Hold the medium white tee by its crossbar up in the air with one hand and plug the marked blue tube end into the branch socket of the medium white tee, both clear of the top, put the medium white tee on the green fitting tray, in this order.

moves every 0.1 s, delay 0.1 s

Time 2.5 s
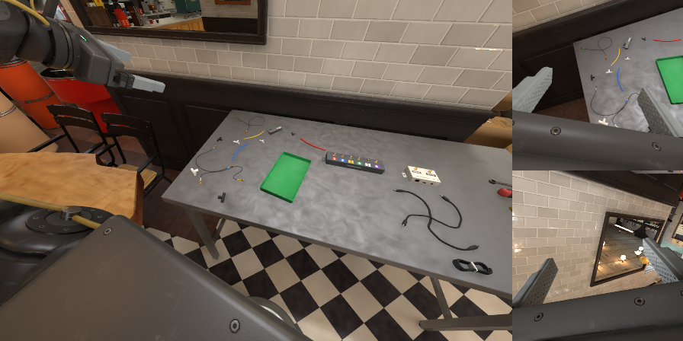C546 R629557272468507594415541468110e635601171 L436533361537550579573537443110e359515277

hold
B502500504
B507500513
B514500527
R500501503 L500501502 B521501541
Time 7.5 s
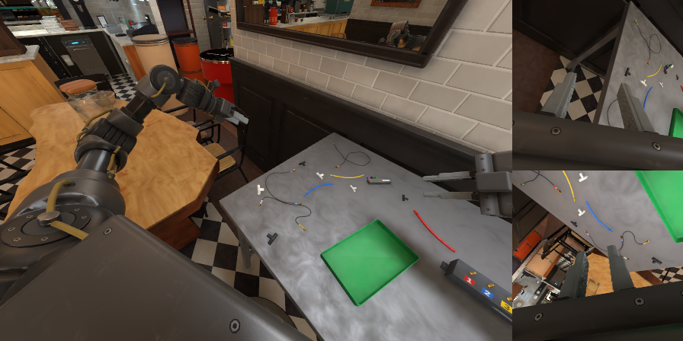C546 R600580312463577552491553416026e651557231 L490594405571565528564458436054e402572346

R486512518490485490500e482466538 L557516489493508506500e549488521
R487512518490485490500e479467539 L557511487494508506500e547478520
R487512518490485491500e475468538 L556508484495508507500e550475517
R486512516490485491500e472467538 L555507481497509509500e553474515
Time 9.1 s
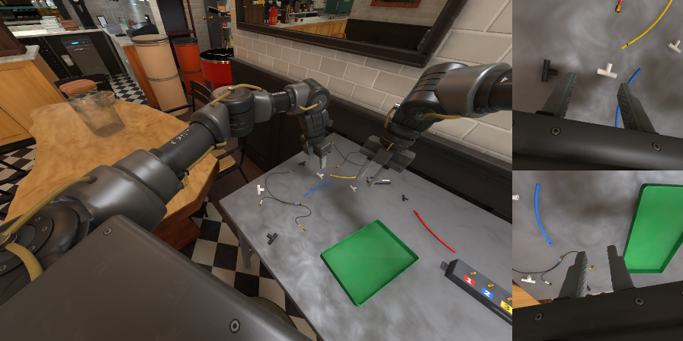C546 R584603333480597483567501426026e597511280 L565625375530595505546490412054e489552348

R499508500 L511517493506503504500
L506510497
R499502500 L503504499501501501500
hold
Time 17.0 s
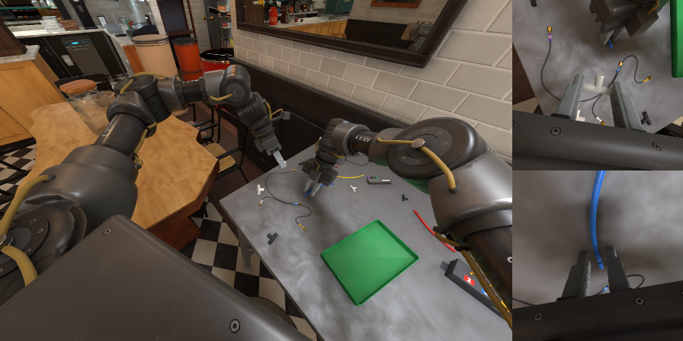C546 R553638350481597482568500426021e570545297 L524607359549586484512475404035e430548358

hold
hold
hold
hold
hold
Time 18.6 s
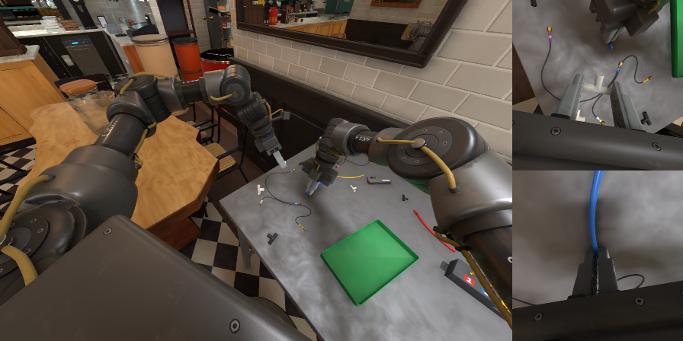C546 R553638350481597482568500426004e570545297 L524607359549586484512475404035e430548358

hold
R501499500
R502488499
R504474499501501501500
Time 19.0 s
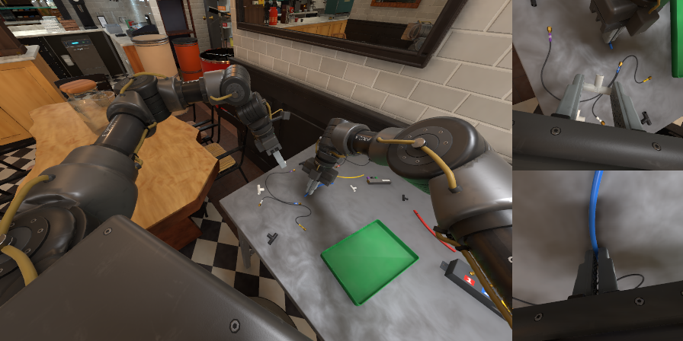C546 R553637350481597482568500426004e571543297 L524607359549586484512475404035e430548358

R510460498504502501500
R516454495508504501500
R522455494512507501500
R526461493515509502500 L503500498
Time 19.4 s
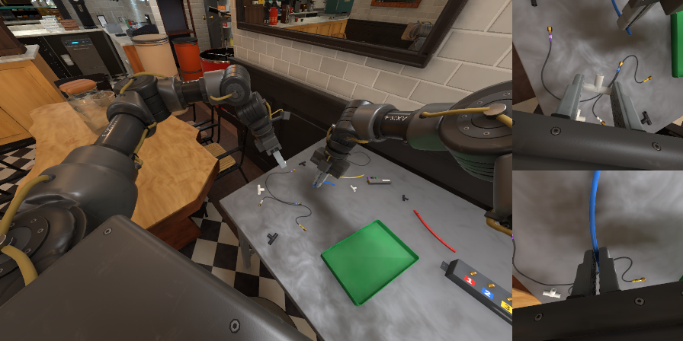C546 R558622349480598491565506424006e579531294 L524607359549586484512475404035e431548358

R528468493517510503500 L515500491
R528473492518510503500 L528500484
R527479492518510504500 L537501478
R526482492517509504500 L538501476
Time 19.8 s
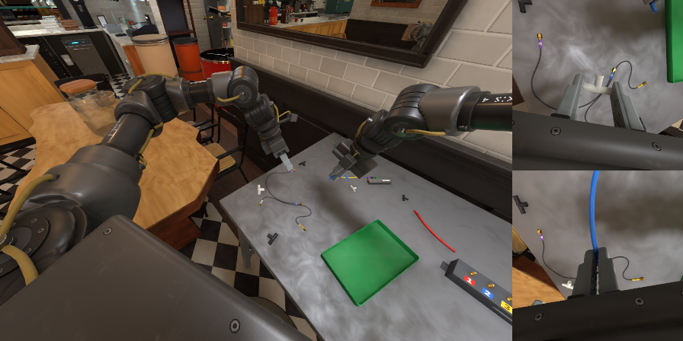C546 R570609346477595520552530420005e607516277 L533607354548586484512475404035e439549359

R524485492517509505500 L538501475
R522488492517509504500 L537501476
R519491491517510505500 L538501476
R517493491516509505500 L538501477
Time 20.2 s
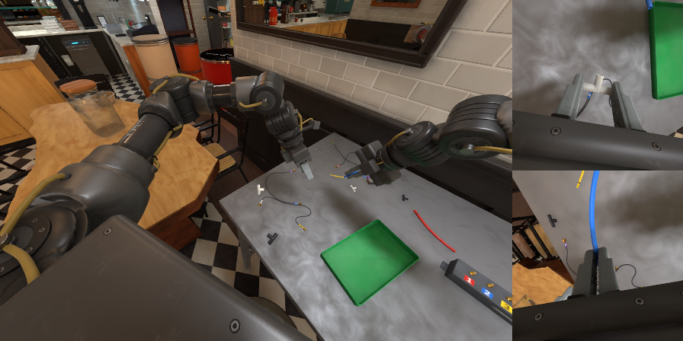C546 R578605343476587542541549423005e620515266 L547607345548586484512475404035e450549359

R513496491515508505500 L536501480
R507498492513506504500 L533500483
R500501494510505503500 L530499488
R495502495508504502500 L526498492
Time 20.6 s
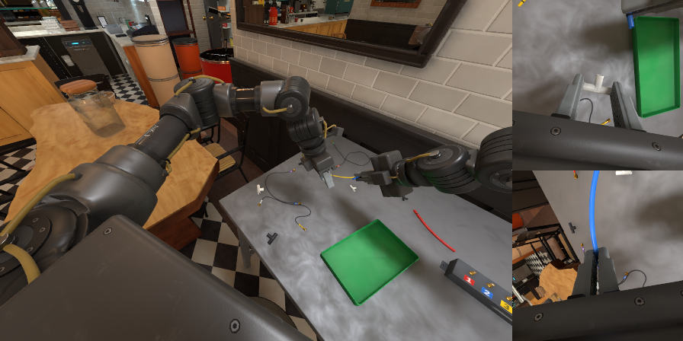C546 R582603339476575562529567431005e633520254 L562608337548586484512475404035e468549356

R492504496 L519497496
R492504497 L513497499
L507498500
hold
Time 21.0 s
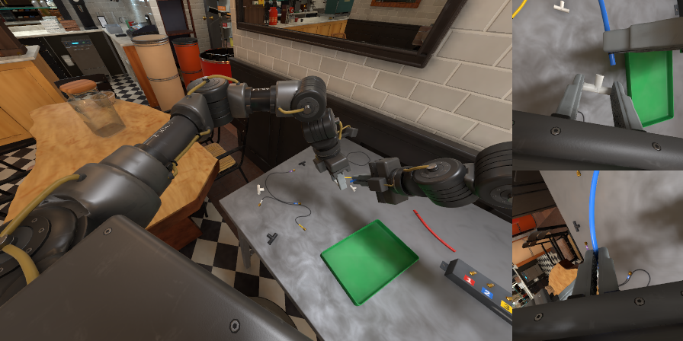C546 R579604338477572565527569433005e634522254 L568607336549586484512475404035e474548355

L500500500
hold
hold
R500499501501500501500 L500499500495499499500
R501498502502499502500 L500498500490498499500
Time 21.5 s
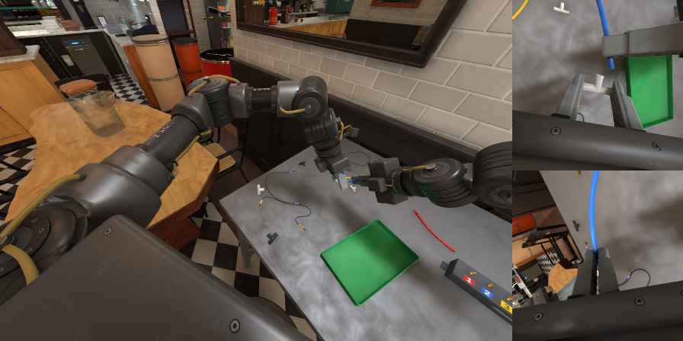C546 R579604338476572566527570433005e634522254 L569607336549585482513473404035e474549355

R502498503503499502500 L500498500486498499500
R502498504503499502500 L500498500484498499500
R502498504503499503500 L500497500482497498500
R502497505504499503500 L500497500481496498500
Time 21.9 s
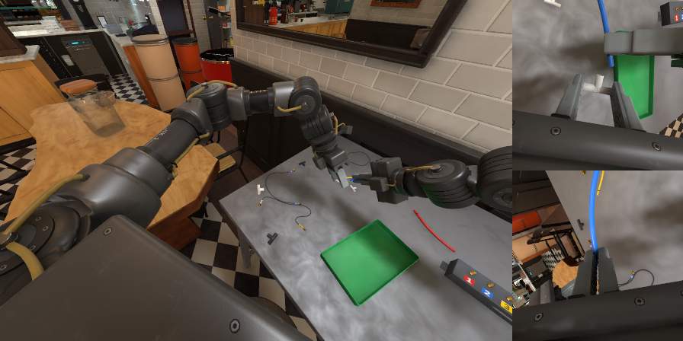C546 R580604339474569568526573436005e636524253 L569606336551580469515456411035e472552355

R501498504504500503500 L500497499481496498500
R500499504504500503500 L500497499481497498500
R500500503504500504500 L500497499481497498500
R500499503504500504500 L500497500480497498500
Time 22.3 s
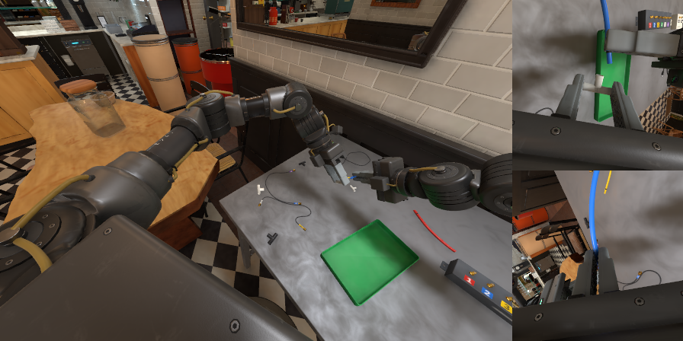C546 R580603341471564571523577440005e638528251 L569605335555568452517434427035e470558356

R500500502503500504500 L500498499480496498500
R499500502503500503500 L500497499481496498500
R499500502503500503500 L500497499481497498500
R498500501503501503500 L500497500480497498500
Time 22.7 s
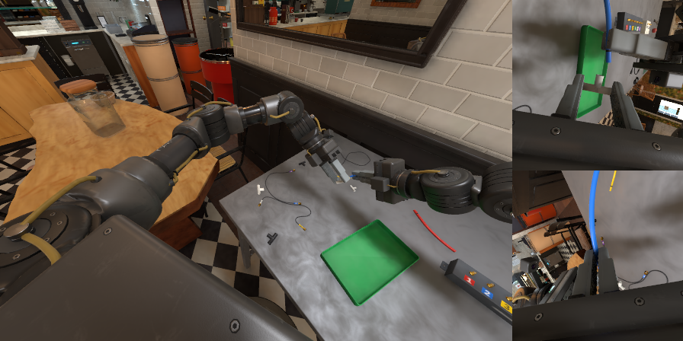C546 R580603342468559574519581444005e640532249 L569604335559552438519417448035e468566355

R498500500504501504500 L501497499480497498500
R498501500504501504500 L501497499481496498500
R497501499503501504500 L500497499481496498500
R497500498503502503500 L500498499481497498500
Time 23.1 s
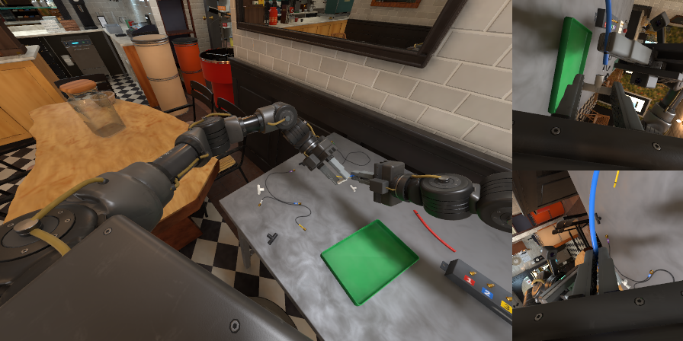C546 R580603342466554577514584447005e642536248 L569602335563533430519406473035e467574354

R497500498503502502500 L500498499483497498500
R497500498503501502500 L500498499485497498500
R498500498502501502500 L500498500488498498500
R498500498501501502500 L500498500490498499500
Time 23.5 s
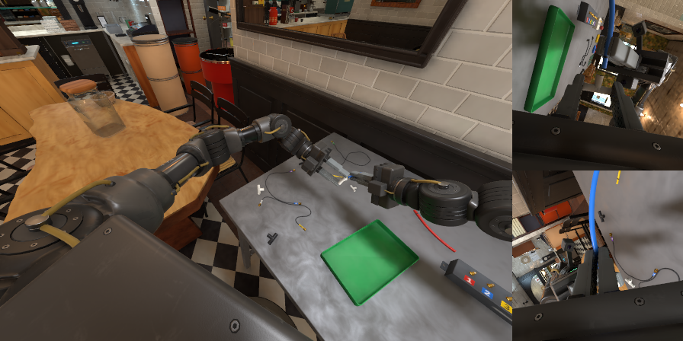C546 R579603341466550580510586451005e644540247 L569602335567513427517401498035e466584351

R498500499501501501500 L500498499492499499500
R499500499501501501500 L500499499494499499500
hold
hold
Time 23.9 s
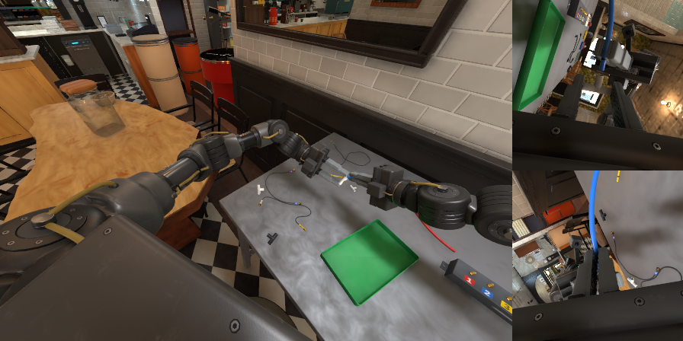C546 R578603341466548581508587451005e644541246 L569601335568506427515401506035e466587350

hold
R498499499500500499500
R497499499501501498500
R496499499
R497499498
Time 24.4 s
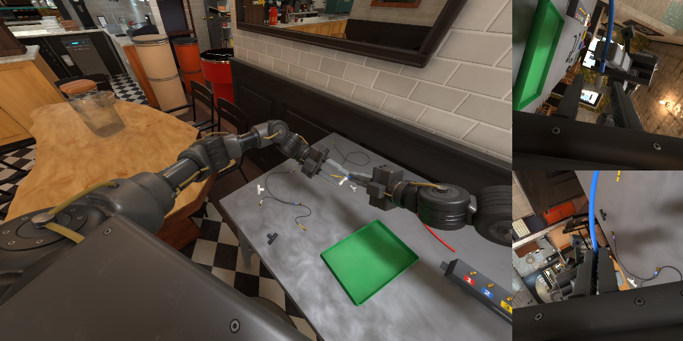C546 R578603341467548581508587452005e644541247 L569601335568506427515401507035e466588350

R496499497
R496499497
R494499497
R493499497499499501500
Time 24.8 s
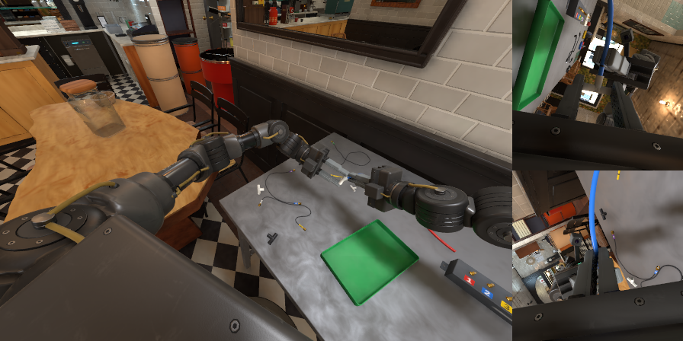C546 R576603340468548582509587452005e643541247 L569601335568506427515401506035e466588350

R492499497
R493499496
R492499496
R492498496e498495503
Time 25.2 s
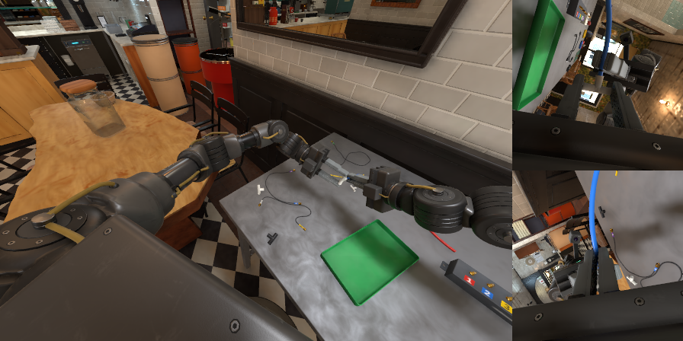C546 R575603339468548581508587451005e643540248 L569601334567506426516401507035e466588350

R491498495499498502500
R490498495
R492500496
R493499497
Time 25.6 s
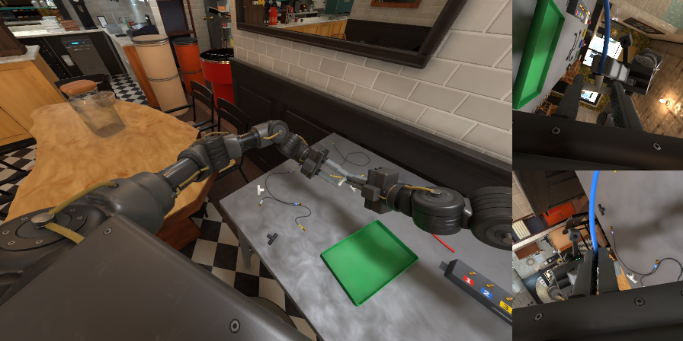C546 R573603338468549581508587451005e643540249 L568602334567506426516401507035e466588350

R496499498500498501500
R499499500501498500500
R502500502
R505500502501499499500
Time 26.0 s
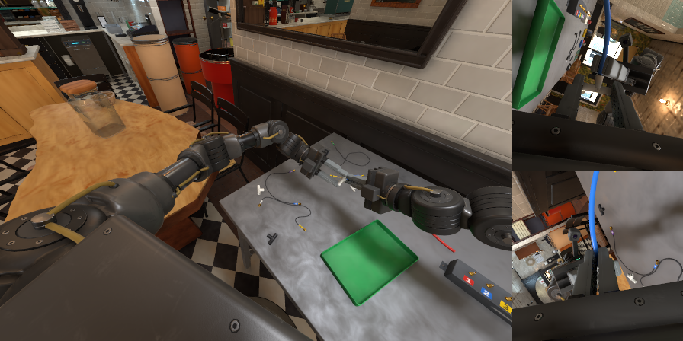C546 R573603339468548581508587451005e643540249 L568602334567506426516401507035e466588350

R504500502
R503500501
hold
hold
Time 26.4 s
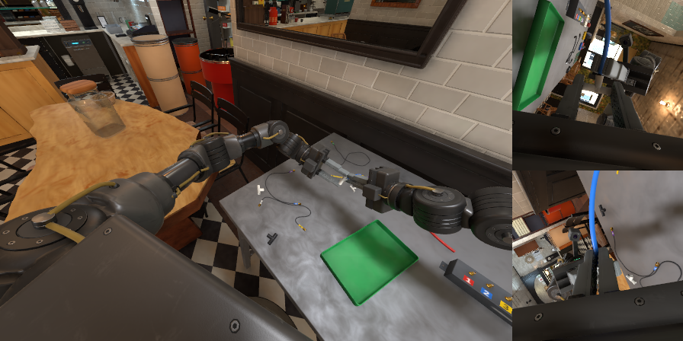C546 R574603339467548581509587452005e643540248 L569602335568506427515401506035e466588350

R500500500500501500513
R499500499
hold
hold
hold
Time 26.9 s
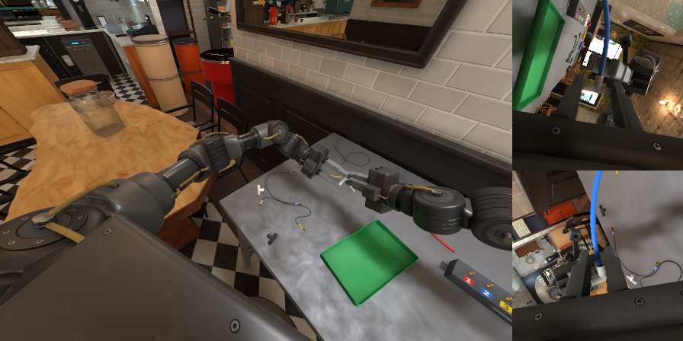C546 R574603339468548582509587452018e643540248 L569602335568506427515401506035e466588350

R501499498
R505493490
R511486480499500500500 L500500499
R519481472497501499500 L500503492504499501500
R526478469495502497500 L501508484509498501500
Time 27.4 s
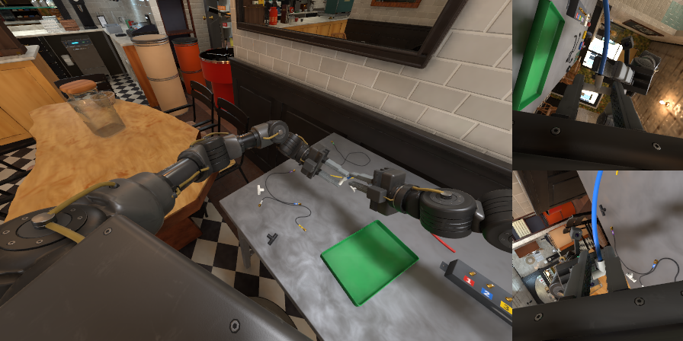C546 R576601335468548581509587452018e645538243 L569602335568506427515401507035e466588350

R531476469492504494500 L501511479514498501500
R534476471489506492500e500461466 L501511478517498500500
R535477473487506491500e495461470 L501511478518498501500
R534478474487506491500 L501511477519498501500
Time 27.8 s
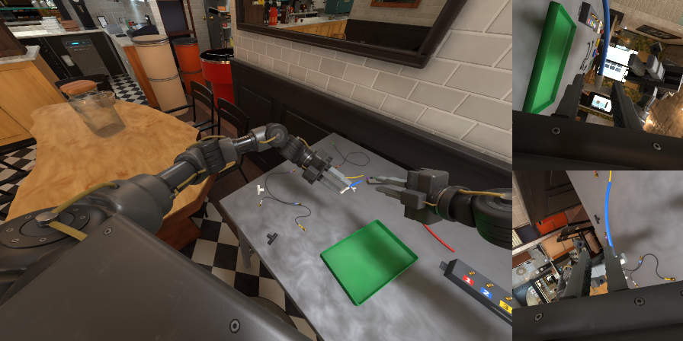C546 R588591323475558578512581443018e647526229 L570605328570519431517402490035e462591350

R531480477489505492500 L501509478520499502500
R526483479491505494500 L500509479520499502500
R521486483493504496500 L501508480520500502500
R517488486495502497500e501497485 L501509480520501503500
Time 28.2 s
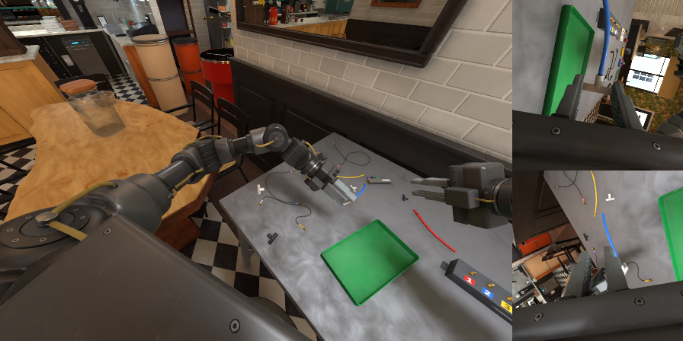C546 R600583313487571569515571431018e646514219 L570609319570538440519408464035e460590351

R510493492497501498500e502502492 L501508481520502503500
L500508481520502504500
L500508481520502504500
L500507482519503504500
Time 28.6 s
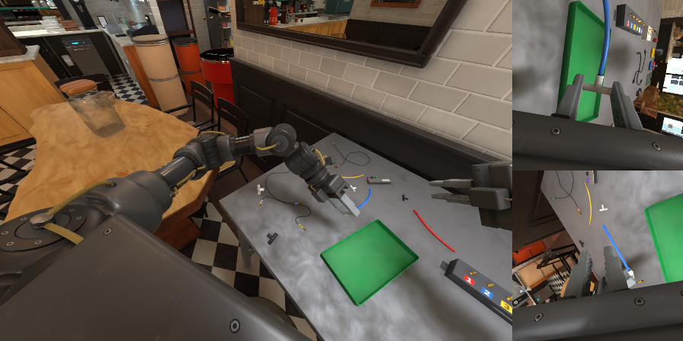C546 R604580310490574566515567427018e646513214 L570613311568556452521423440035e463586352

L499508483519504505500
L499507483519504506500
L500508483519504506500
L500508483519504506500
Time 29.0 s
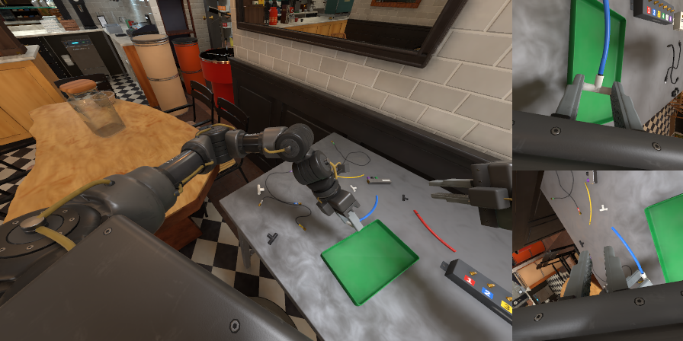C546 R604580310490574566516567427018e646513214 L570616304562571466522443421035e473579351

L499509483518505507500
L499509483518506507500e538471489
L499510484518506508500e540461487
L499511484518506509500e543454482
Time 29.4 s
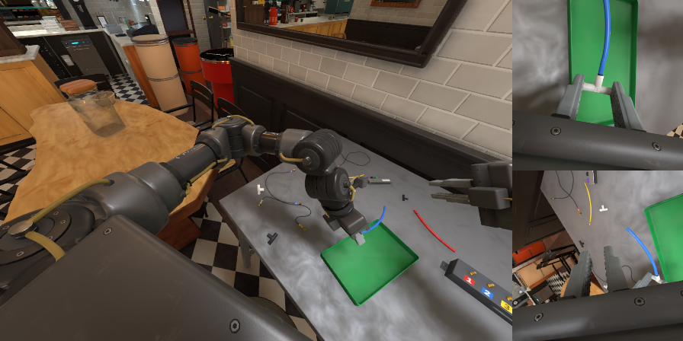C546 R604580310490574566516567427018e646513214 L570619297553583481520466408035e487569348

L498512483517506509500e544454476
L498514483515506509500e543462471
L498517485513505509500e539471469
L499519487511505507500e533485471
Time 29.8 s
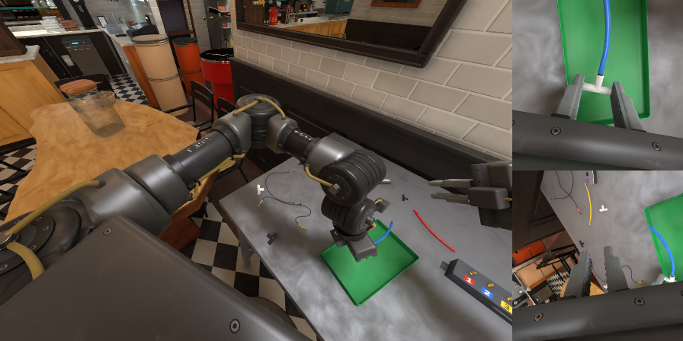C546 R604580310490574566516567427018e646513215 L569625290541591500514494401035e507549336

L499522490507503504500
L499524491
L500519495
L499515497
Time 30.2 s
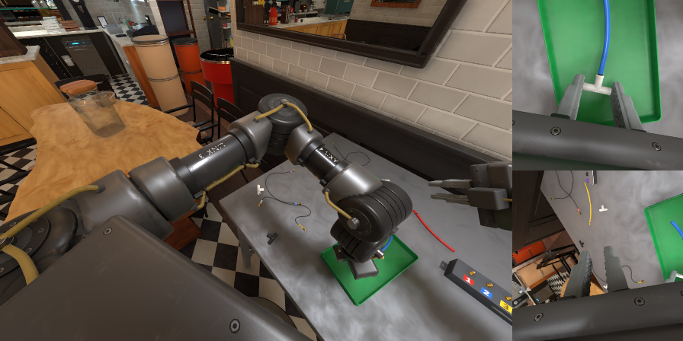C546 R604580310490574566516567427018e646513215 L569633286536593506511503401035e513551331

hold
hold
L500500500
hold
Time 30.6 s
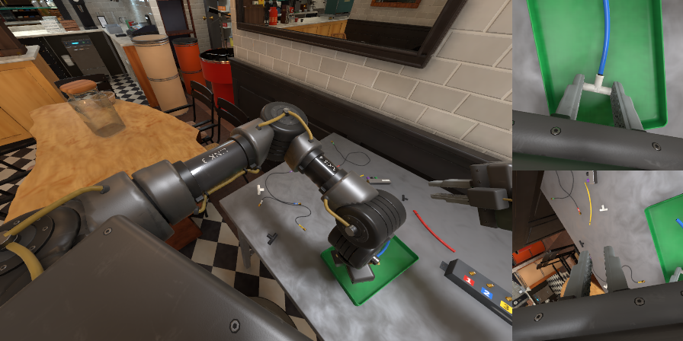C546 R604580310490574566516567427018e646513215 L569637285536593506511503401035e514554330

hold
hold
L500500500500500500516
hold
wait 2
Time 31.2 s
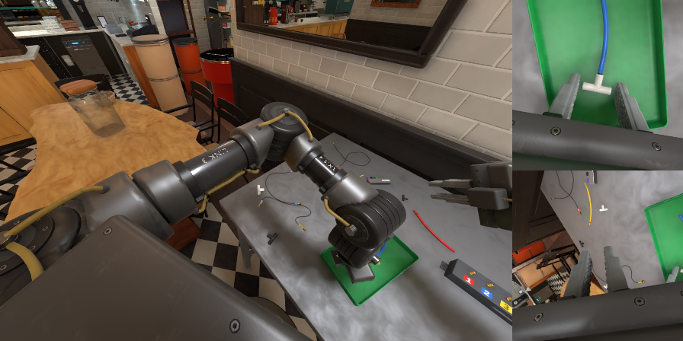C546 R604580310490574566516567427018e646513215 L569637285536593506511502401051e514554330

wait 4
L499494500
L498483500
L497472500e499473500
L494465499e498458498
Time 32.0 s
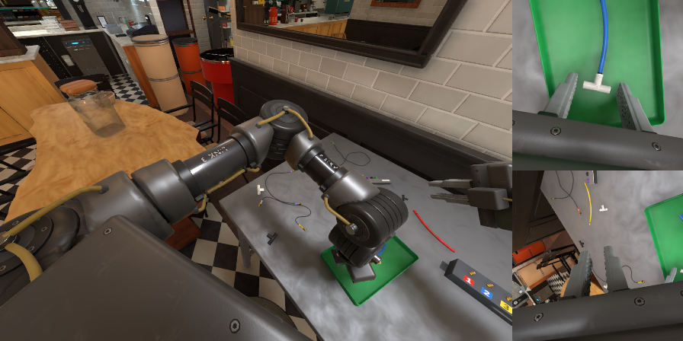C546 R604580310490574566516567427018e646513214 L569635285536593506511502401051e513552330

L492463499e495456499
L492465498
L493469499e494470498
L494475499e494468496
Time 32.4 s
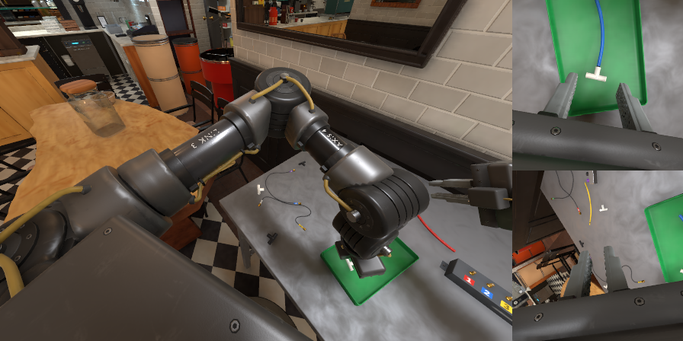C546 R604580310490574566516567427018e646513215 L566620285536593506511503401051e512537330

L496483500e495473496
L498491499e497485497
Le499495499
L500500500
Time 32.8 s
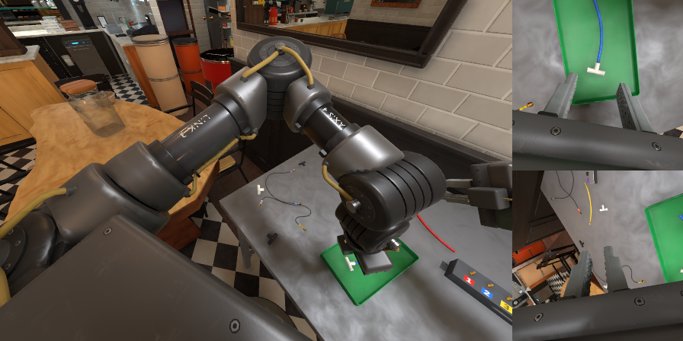C546 R604580310490574566516567427018e646513215 L565613285536593506511503401051e510527329

hold
hold
hold
hold
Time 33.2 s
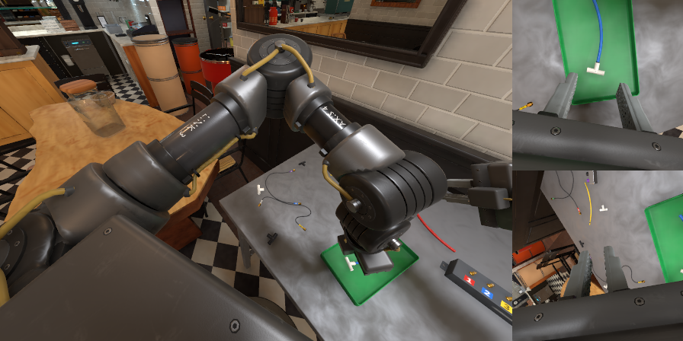C546 R604580310490574566516567427018e646513214 L565613285536593506511502401051e510526328

hold
hold
hold
hold
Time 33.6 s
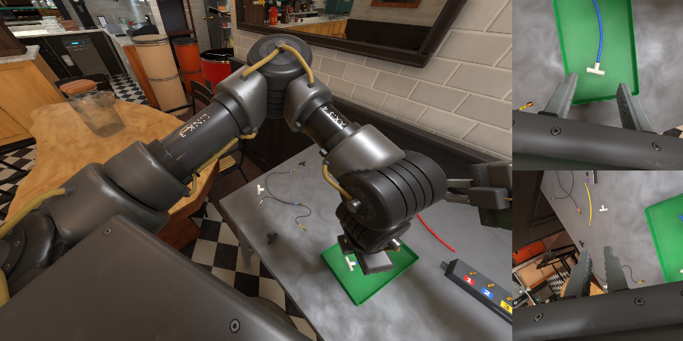C546 R604580310490574566516567427018e646513214 L565613285536593506511502401051e510526328

hold
hold
hold
hold
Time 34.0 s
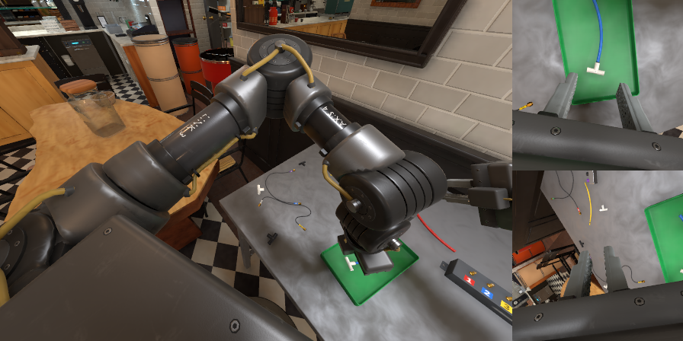C546 R604580310490574566516567427018e646513214 L565613285536593506511502401051e510526328

done
